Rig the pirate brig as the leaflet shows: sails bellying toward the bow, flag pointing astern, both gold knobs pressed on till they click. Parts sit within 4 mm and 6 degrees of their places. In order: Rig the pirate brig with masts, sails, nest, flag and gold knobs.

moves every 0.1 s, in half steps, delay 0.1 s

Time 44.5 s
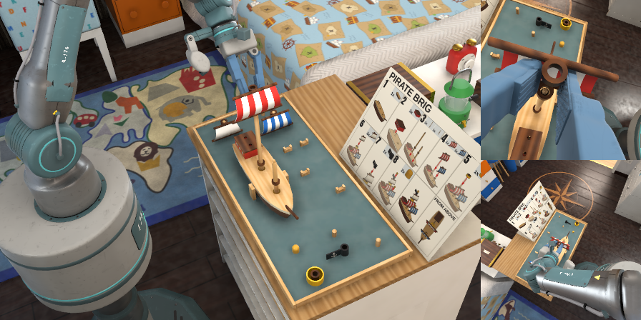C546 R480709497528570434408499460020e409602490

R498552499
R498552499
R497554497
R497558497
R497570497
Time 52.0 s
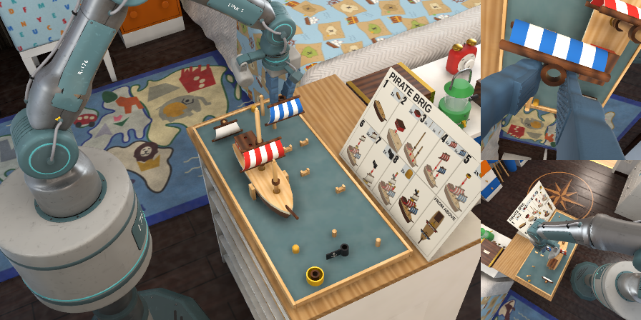C546 R495728516495599511409500460020e427607476

R487466387497498501500
R478474389
R469490396
R464504406
R470516436
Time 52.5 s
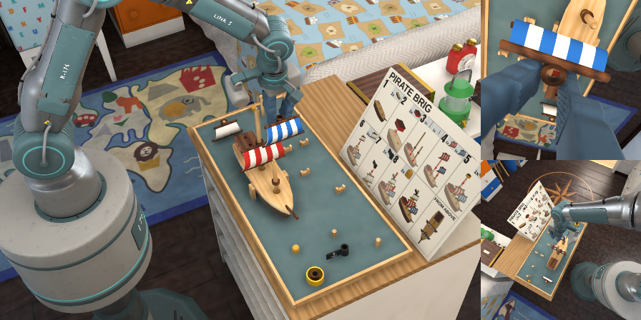C546 R490722487495599511409500458020e420599463

R481518465
R489514486
hold
hold
hold
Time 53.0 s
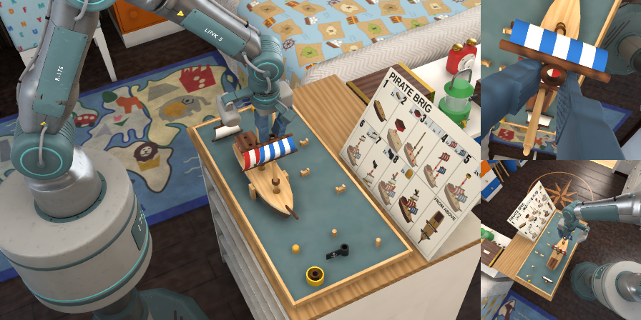C546 R487726480494599511409499458020e420599461

hold
hold
R498498504
hold
hold
R498498499
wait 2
R496506498500496500500
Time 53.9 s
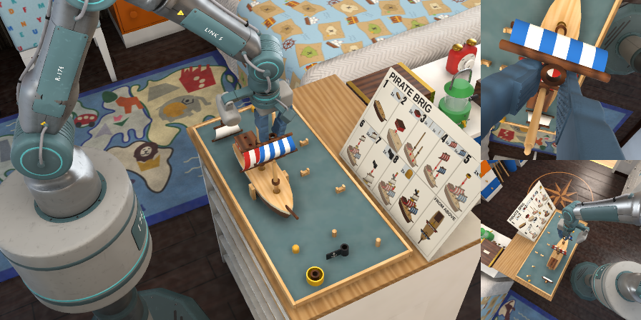C546 R487726481494599511409499458020e420599461

R495514498
R496520498
R496520498501498498500
R498522499
R498524499
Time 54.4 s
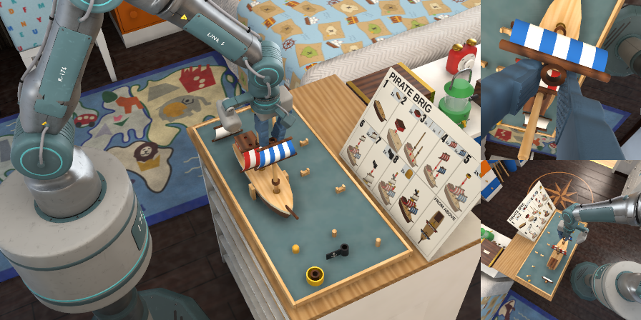C546 R487731481494599511410500456020e423601462

R498532499
R498542499
R498548499
R498548499
R498542499
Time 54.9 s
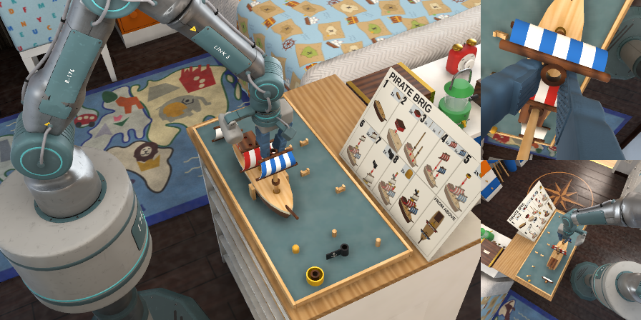C546 R487742481494599511410500456020e430606463

R498534499
R497524501
R497514501500500500514
R498504499
R498500499
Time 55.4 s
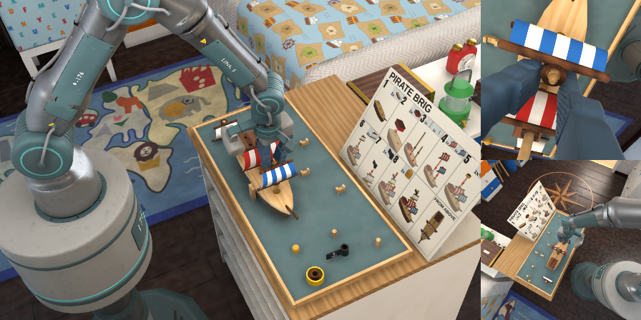C546 R487749481494599511410500456022e434609464

hold
hold
hold
R495488496500502500500
R495474493
R496452489498502499500
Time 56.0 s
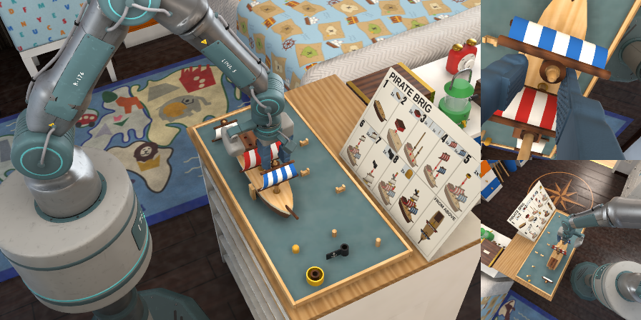C546 R486748480494599511410500457034e432608463

R502438481496502498523
R513448455491502496500
R522472426483504494500
R528506407479504492500
R530532400478504490500
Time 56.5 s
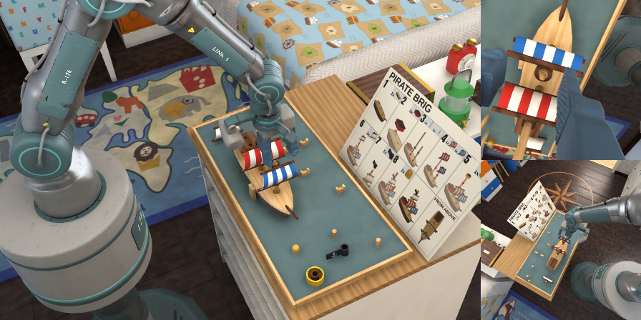C546 R490738468498600502409499459057e427604458

R528552398476506489500
R523560401474506489500
R522564405476506490500
R523564408476506490500
R523564408476504490500
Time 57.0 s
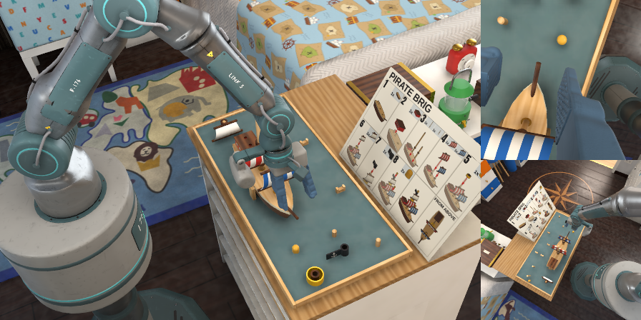C546 R497752442506598482407499464057e439613452

R523564410476504491500
R521564414476506491500
R518560426477504492500
R514548448484502492500
R506532470489502494500
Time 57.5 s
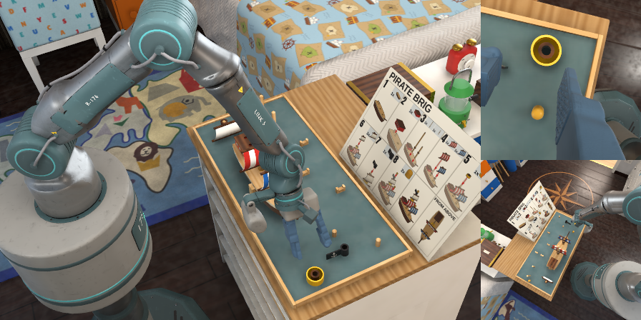C546 R504769420511592463405499468057e451627447

R501514490
R499502497496500499500
R497498501
hold
hold
